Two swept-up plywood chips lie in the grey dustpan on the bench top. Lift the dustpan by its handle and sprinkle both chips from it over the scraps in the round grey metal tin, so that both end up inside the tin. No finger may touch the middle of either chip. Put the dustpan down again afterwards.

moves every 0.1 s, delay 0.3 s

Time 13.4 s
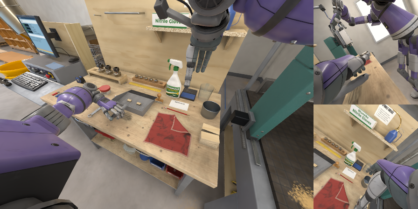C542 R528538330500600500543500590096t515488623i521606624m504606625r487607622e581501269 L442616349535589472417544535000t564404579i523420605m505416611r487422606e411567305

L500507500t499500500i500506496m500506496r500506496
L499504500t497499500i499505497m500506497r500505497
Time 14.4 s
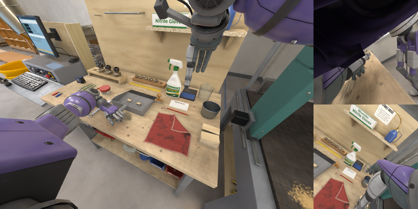C542 R528538330500600500543500590096t515488623i521606624m504606625r487607622e581501269 L442624349535589472417544535000t565404579i522437593m505435598r488440593e418569308

Li500506489m500507488r500499502
Li500506489m500507488
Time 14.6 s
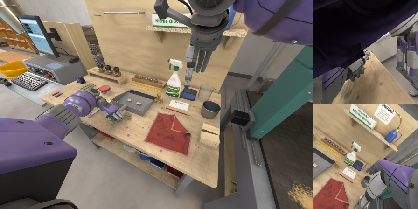C542 R528538330500600500543500590096t515488623i521606624m504606625r487607622e581501269 L442624349535589472417544535000t565404579i522442587m505441591r488445586e418569308

Li500505489m500506488
Li500500501m501500500r500501499
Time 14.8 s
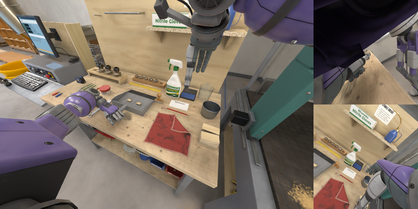C542 R528538330500600500543500590096t515488623i521606624m504606625r487607622e581501269 L442624349535589472417544535000t565404579i522446580m505445584r488449580e418569308

Li500500499m500500499r500501498
Li500500499m500500499r500502497
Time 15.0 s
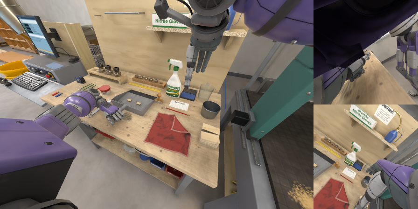C542 R528538330500600500543500590096t515488623i521606624m504606625r487607622e581501269 L442624349535589472417543535000t565404579i522450572m505450577r488446585e418569308

Li500500498m500500498r500502497
Li500500497m500500497r500502496
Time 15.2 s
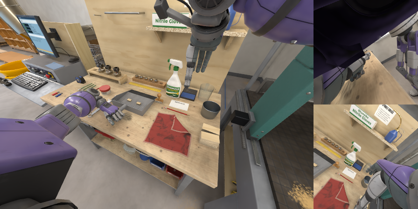C542 R528538330500600500543500590096t515488623i521606624m504606625r487607622e581501269 L442624349535589472417544535000t565404579i522450572m505451576r488446585e418569308

Lm500500497r500502496
Li500500497m500501496r500502497
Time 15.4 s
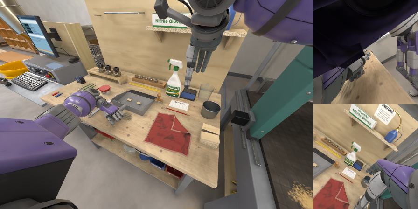C542 R528538330500600500543500590096t515488623i521606624m504606625r487607622e581501269 L442624349535589472417544535000t565404579i522450570m505451575r488447583e418569308

Li500500497m500500496r500501497
Li500500497m500500496r500501497
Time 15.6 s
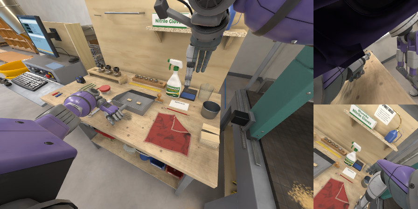C542 R528538330500600500543500590096t515488623i521606624m504606625r487607622e581501268 L442624349535589472417544535000t565404579i522450569m505451574r488448581e418569308

Li501500497m500500496r500501497
Li501500497m500500496r500501497
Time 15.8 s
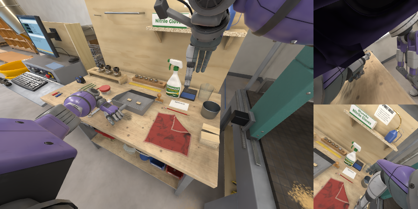C542 R528538330500600500543500590096t515488623i521606624m504606625r487607622e581501269 L442624349535589472417544535000t565404579i522450567m505452573r488450579e418569308

L500500500500500500500i500500497m500500496r500501497
Li500500497m500500496r500501497
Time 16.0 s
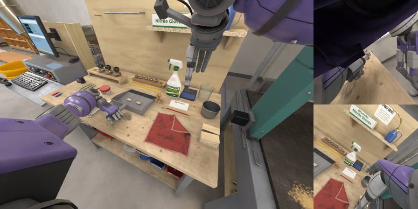C542 R528538330500600500543500590096t515488623i521606624m504606625r487607622e581501269 L442624349535589472417544535000t565404579i522450566m505452571r488450577e418569308

Lm500500496r500501497
Li500500497m500500496r500501497
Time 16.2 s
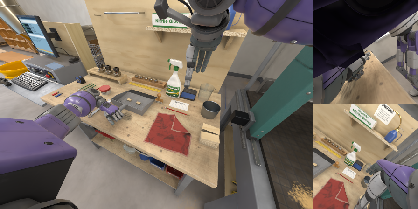C542 R528538330500600500543500590096t515488623i521606624m504606625r487607622e581501269 L442624349535589472417544535000t565404579i523451564m505453570r488450575e418569308

Lm500500496r500501497
Li500499497m500500496r500500497
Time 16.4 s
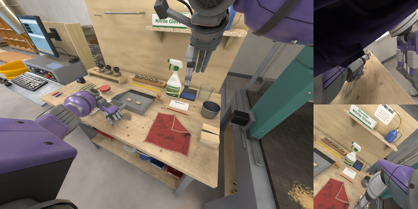C542 R528538330500600500543500590096t515488623i521606624m504606625r487607622e581501269 L442624349535589472417544535000t565404579i523451563m505453569r488451573e418569308

Li500499497m500500496r500500497
Lm500500496r500500497
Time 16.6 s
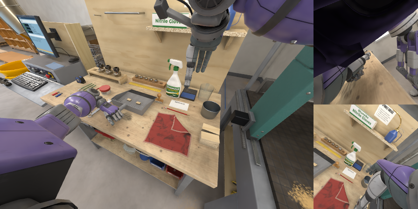C542 R528538330500600500543500590096t515488623i521606624m504606625r487607622e581501269 L442624349536589472417544535000t566404579i523451563m505454569r488452571e418569308

L500497501501500500500m500500496r500500497
L500494502503499499500i500499497m500500496r500500497
L500488503505497498500r500500497
L501481503507496497500
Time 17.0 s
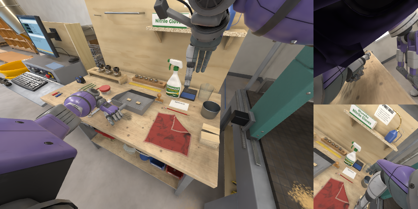C542 R528538330500600500543500590096t515488623i521606624m504606625r487607622e581501269 L442624349536589472417544535000t566405579i523451562m505455568r488452570e418569308

L502472503509497497500i500500499m500499498r500500498
L502465503510498496500m500499498r500500498
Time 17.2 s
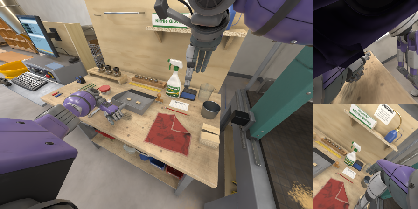C542 R528538330500600500543500590096t515488623i521606624m504606625r487607622e581501268 L442623349536589473418544536000t566405579i523451561m505455567r488452569e417569307

L501459504511499495500e475484486
L501459503510499495500r500500497
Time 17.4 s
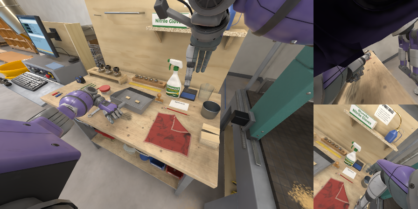C542 R528538330500600500543500590096t515488623i521606624m504606625r487607622e581501268 L442619350539590478417544535000t566405579i523451561m505456567r488454569e412568304

L501467502508500496500i501499497m500499495r499498494
L501478502506500497500
